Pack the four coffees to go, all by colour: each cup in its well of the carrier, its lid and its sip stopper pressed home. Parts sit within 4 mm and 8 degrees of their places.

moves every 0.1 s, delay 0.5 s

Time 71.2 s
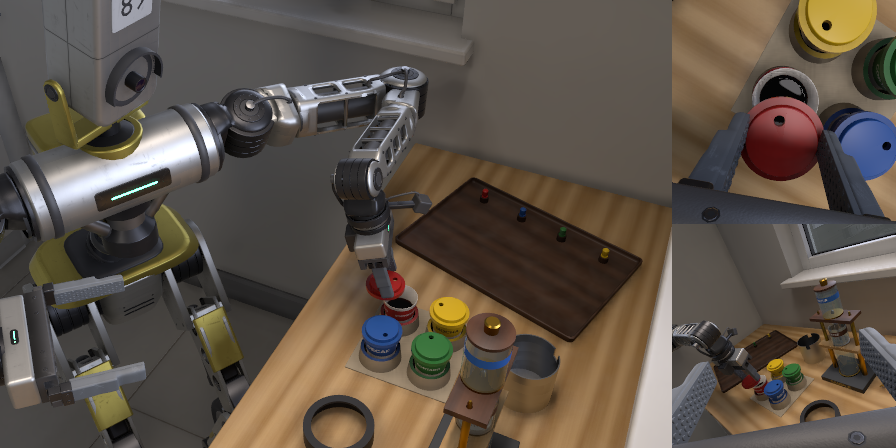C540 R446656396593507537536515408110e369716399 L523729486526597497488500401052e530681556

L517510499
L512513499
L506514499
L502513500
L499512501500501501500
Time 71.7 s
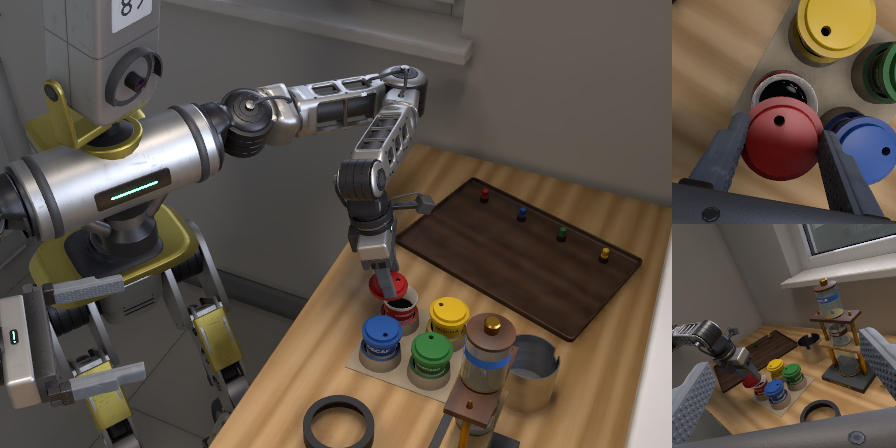C540 R446656396593507537536515408110e369716399 L525730486525597497488500401052e530681557

L499512502501501502500
L499517502
L498519503502500502500
L498520503
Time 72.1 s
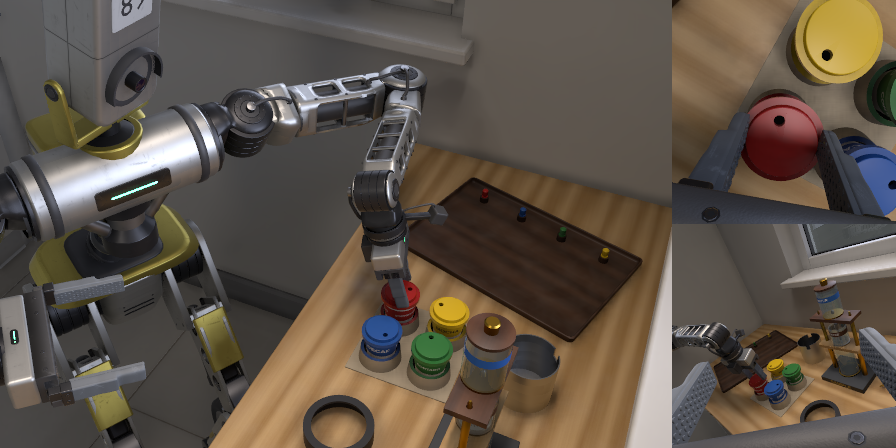C540 R446656396593507537536515408110e369716399 L529735485525597497488500401052e529681558

L499519503502500503500
L499514502
L499510501501500501500
L500505501
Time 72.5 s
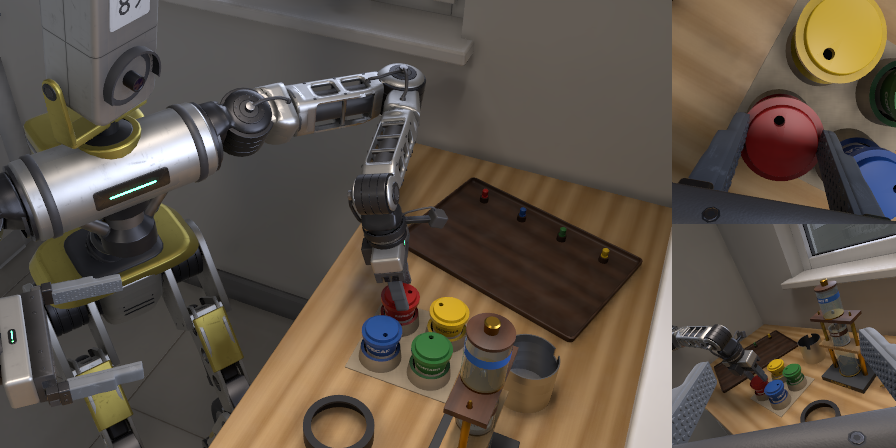C540 R445656396593507537536514408110e369716399 L529736485525597496487500401052e529681558

L500502500500500500500
L500502500
hold
L500502500
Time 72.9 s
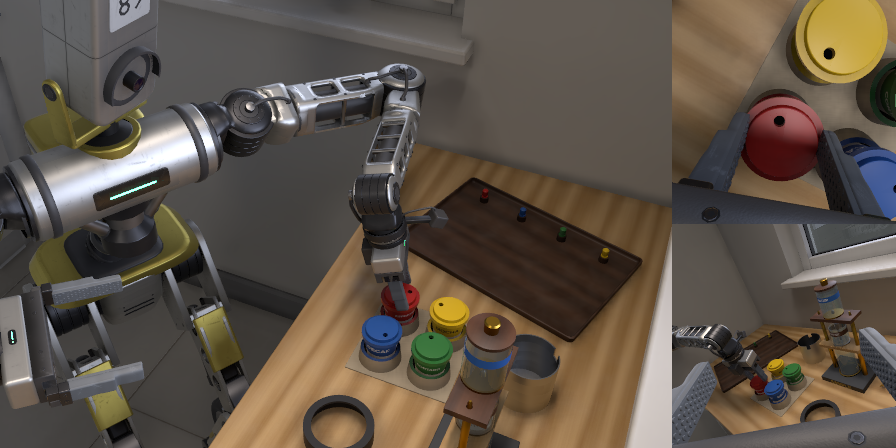C540 R445656396593507537536515408110e369716399 L529736485525597497487500401052e529681558

hold
L500502500500500500510
L500502500500500500509
hold
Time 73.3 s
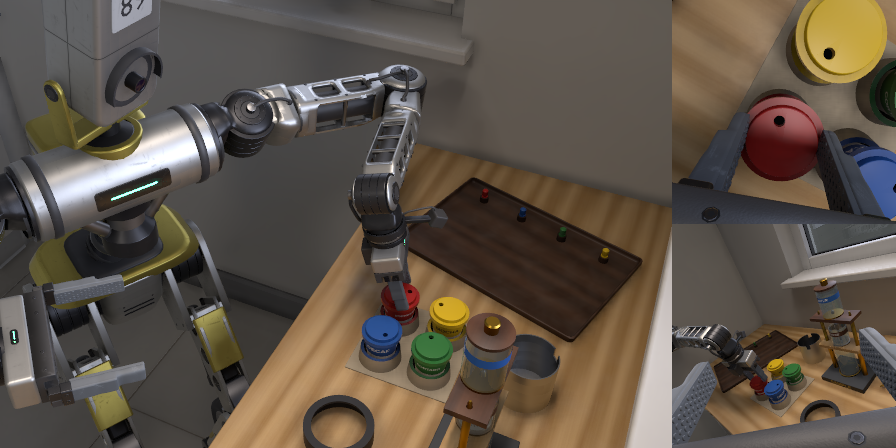C540 R446656396593507537536515408110e369716398 L529736485525597497487500401052e529682558

hold
L500501500
L500495500
L501488501
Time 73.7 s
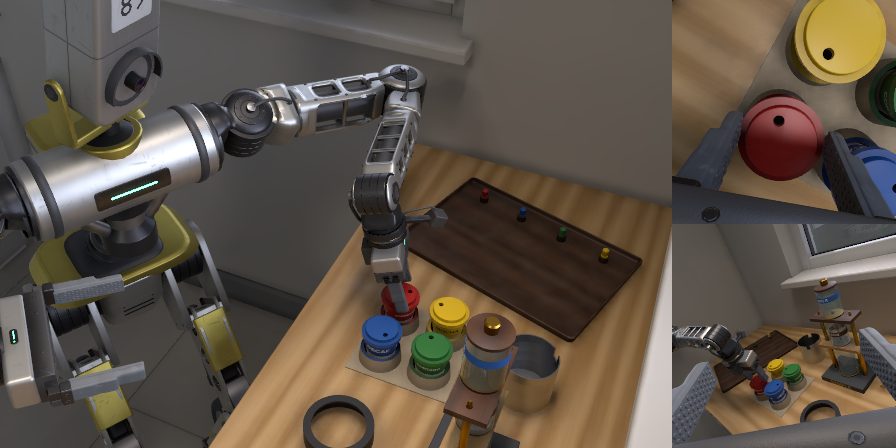C540 R446656396593507537536515408110e369716398 L529736485525597496487500401062e529682558

L510484507500499499500
L522485514500498499490
L534491522500497499500
L543497528500497499479
L547501531500497498500
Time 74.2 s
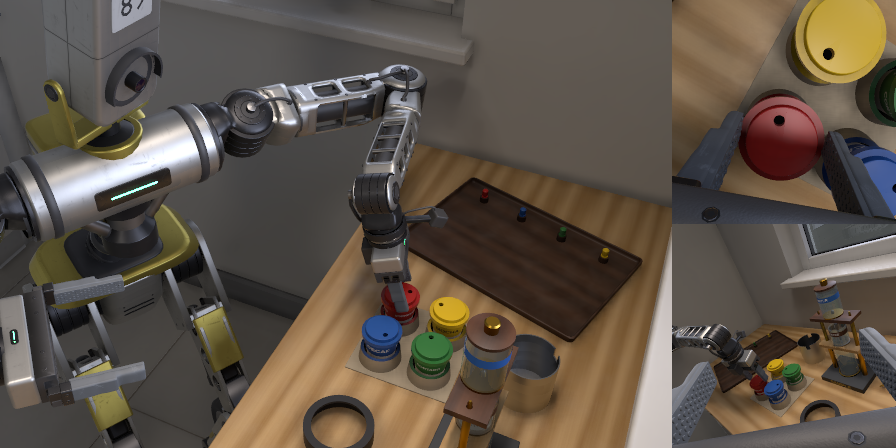C540 R446656396593507537536515408110e369716399 L529736485525597497487500401061e529681558

L548502531500496498490e486487519
L547503531500496498500e489493513
L547505531500496498497e491495511
L547506531500496498500e494496507
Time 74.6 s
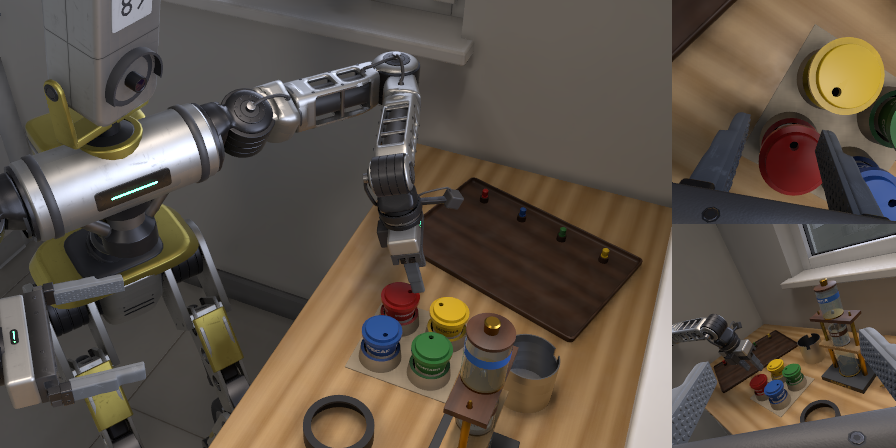C540 R446656396593507537536515408110e369716398 L538730491526596497490500401051e526676564

L547505531500496498500e498498502
L547506531500497498500e500501500
L547507530500497498500
L547508530500496497500
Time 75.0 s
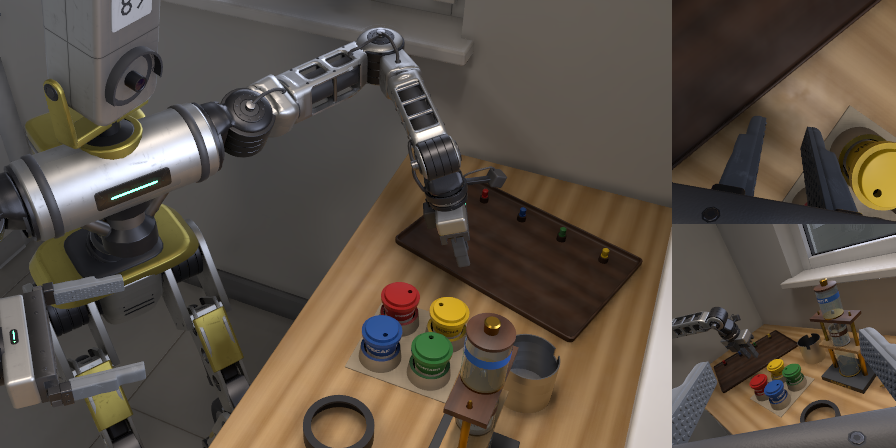C540 R446656396593507537536515408110e369716399 L558730504528596499495500400029e519671573

L546508530500496497500
L546508530500496498500
L545508528500497498500
L538507524500497498500
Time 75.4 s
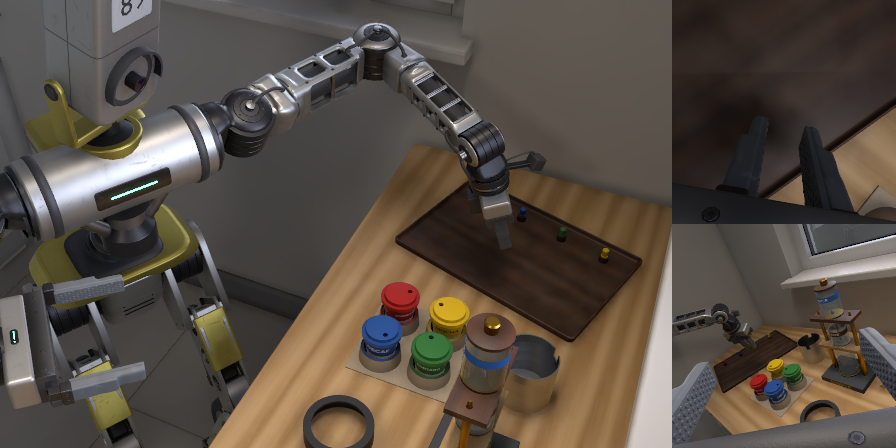C540 R446656396593507537536515408110e369716399 L579733518531595500500500400026e518670574

L529505518
L515503509500499499500
L505501501
hold
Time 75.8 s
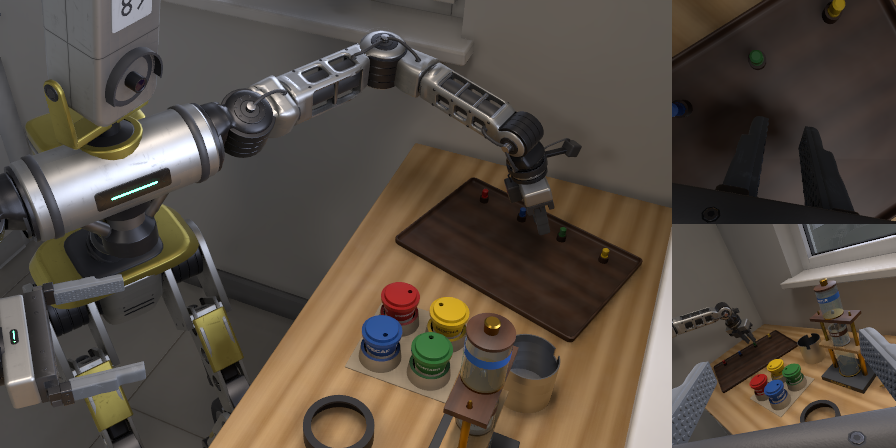C540 R446656396593507537536515408110e369716398 L599736531533594502506500400026e522673570

L500500499
L500502499
L500511499
L500521499
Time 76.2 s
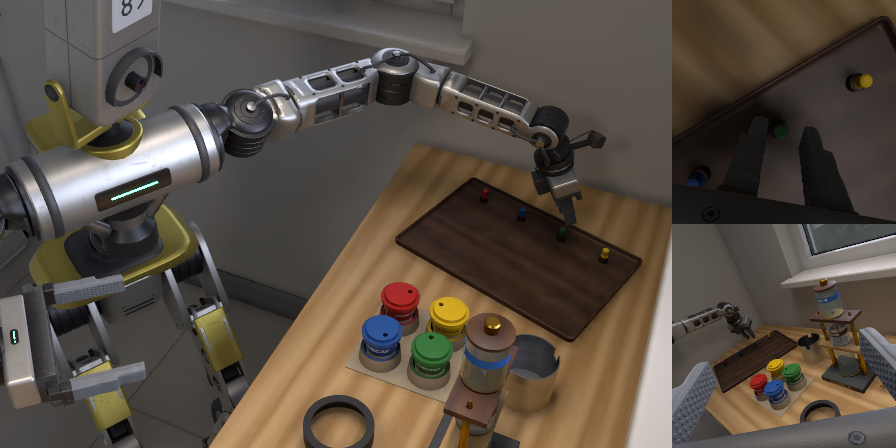C540 R446656396593507537536515408110e369716398 L611738540535594503509499400026e526677565

L500523499
L500518500
L500510500
hold
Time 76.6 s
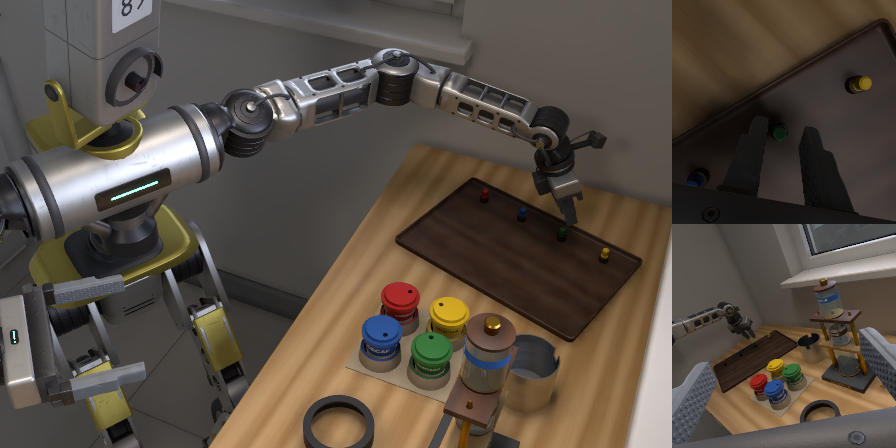C540 R446656396593507537536515408110e369716398 L611739539535594503509500400026e526677564

hold
L500500500500500500474
hold
hold
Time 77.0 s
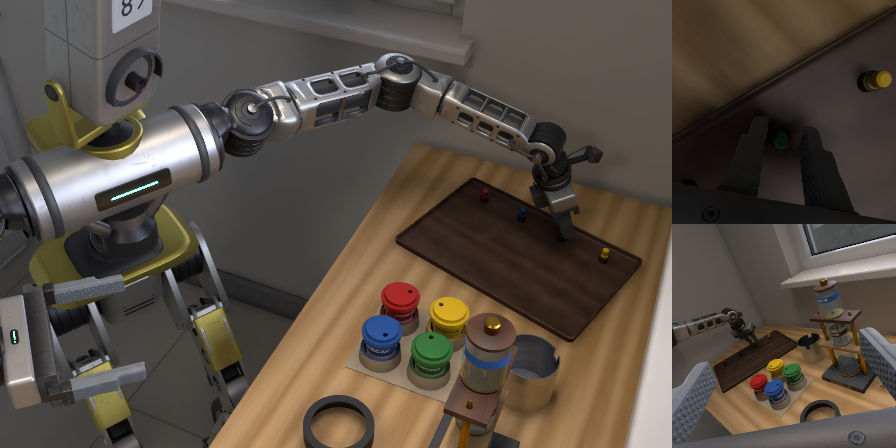C540 R446656396593507537536515408110e369716398 L611747539535594503509500400026e527679563

hold
hold
hold
L500490500
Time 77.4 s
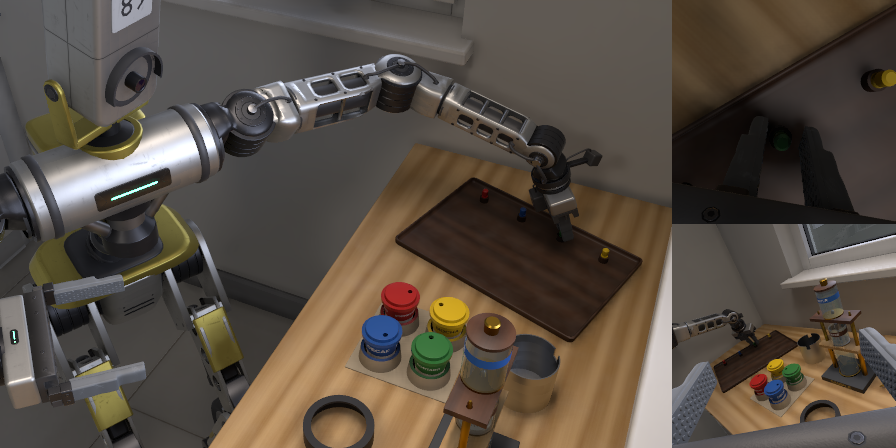C540 R446656396593507537536515408110e369716398 L611748539535594503509500400024e527679563

L498481498
L491477491500502500500
L482480482500505500500
L473483473500509500500
L466487466500511500500
L463490462500511501500
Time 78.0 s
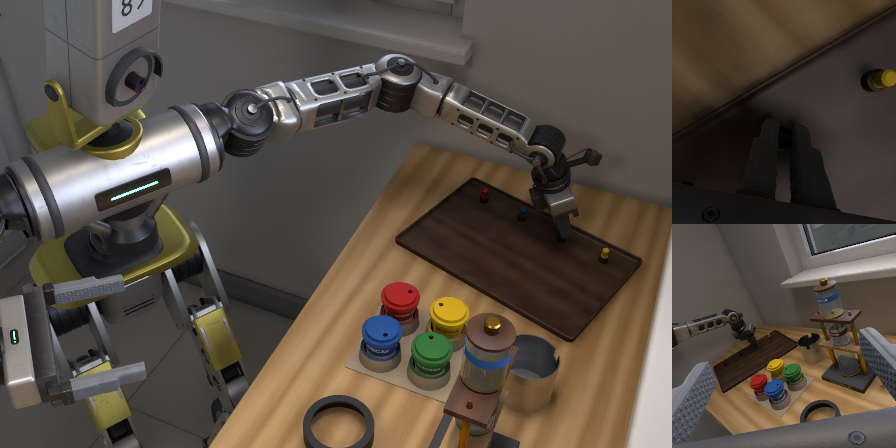C540 R446656396593507537536515408110e369716398 L611747539535594503509500400010e526679563

L462491461500511501500
L462492461500512501500
L461493461500512500500
L462494460500512500500
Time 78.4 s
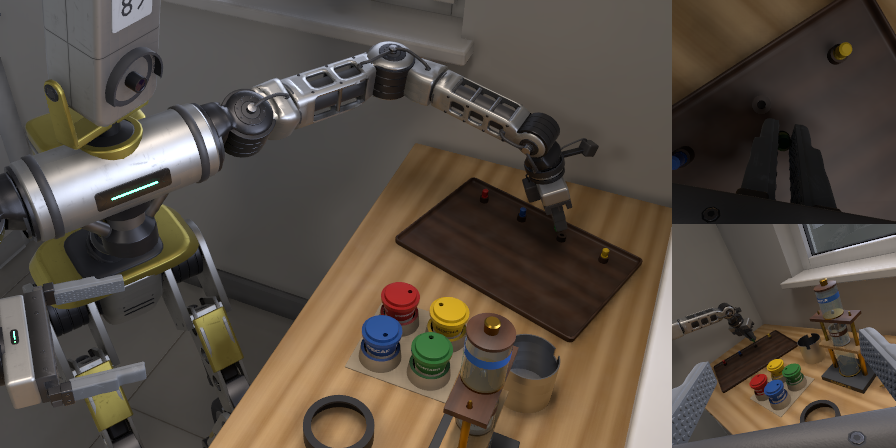C540 R446656396593507537536515408110e369716398 L604738532536593500502500400010e523675568

L462494460500512501500
L462494461500512501500
L461495461499511501500
L461495461499511500500
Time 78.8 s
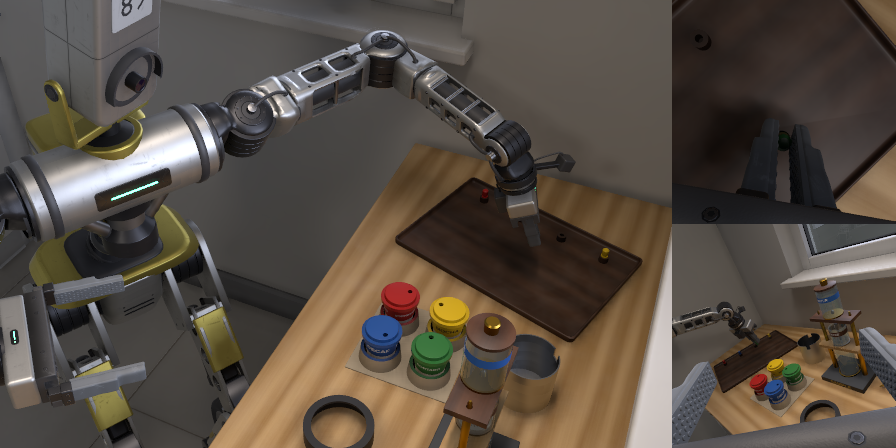C540 R446656396593507537536515408110e369716398 L588734515535594495485500401010e521672571

L462496461500512500500
L462496461500512500500
Re500499500 L461496460500512501500e514513474
L461496461500512500500
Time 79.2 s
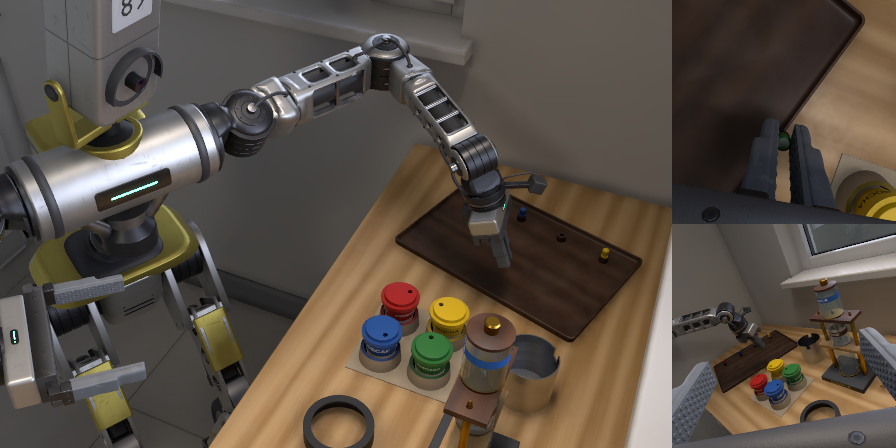C540 R446656396593507537536515408110e369716398 L572731498533594489467500405010e522673569

L463496462500511500500
L468498469500509501500
L477498476500507500500
L487499487500504500500
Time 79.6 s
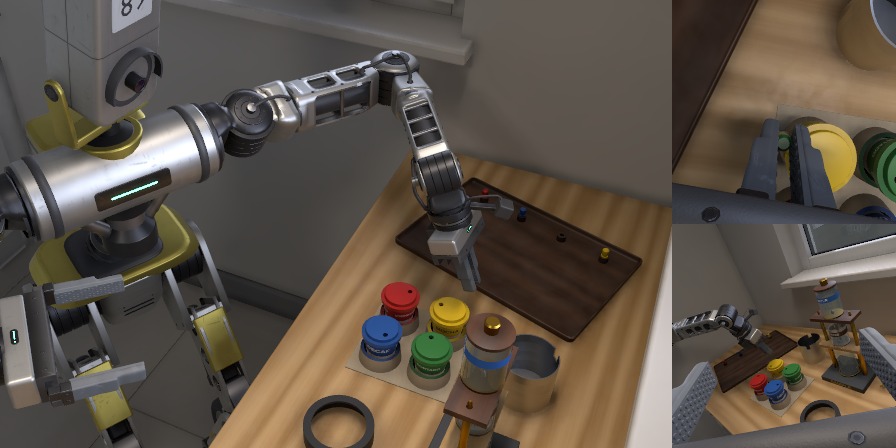C540 R446656396593507537536515408110e369716398 L555729481531593483452500412010e527678562

hold
hold
hold
hold
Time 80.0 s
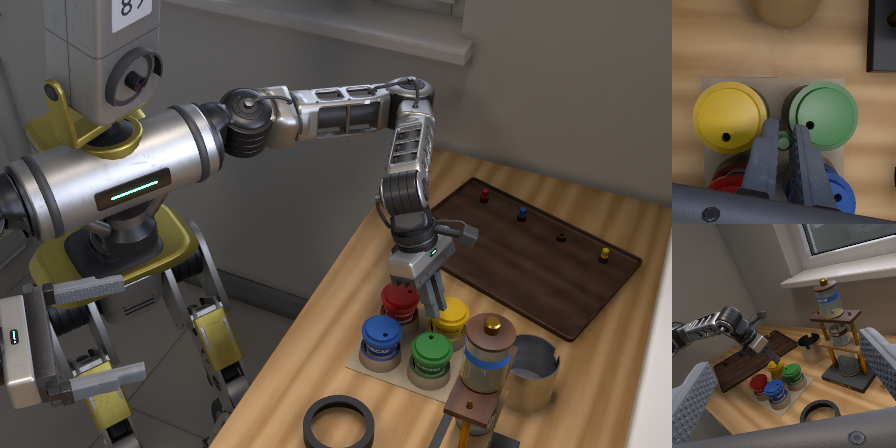C540 R446656396593507537536515408110e369716399 L539727466528594478438500421010e533684549

hold
L507506496
L512512492
L509516493
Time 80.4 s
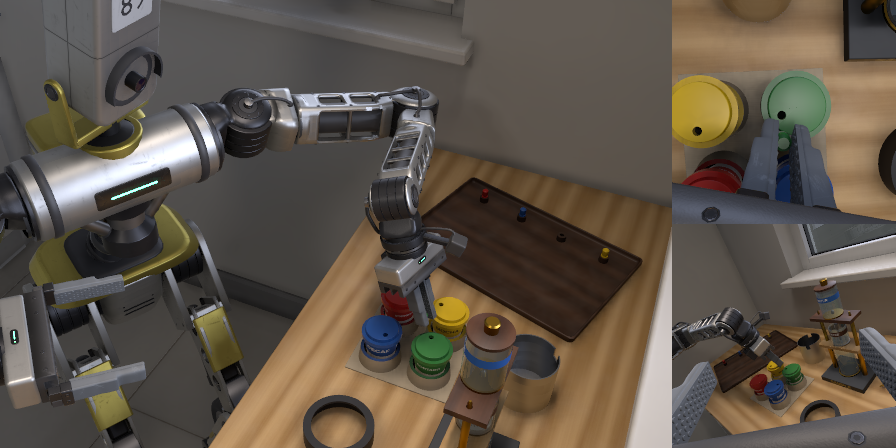C540 R446656396593507537536515408110e369716399 L536727462527594477436500424010e533685545

L503516498
L500510500
hold
hold
L499508501501500501500
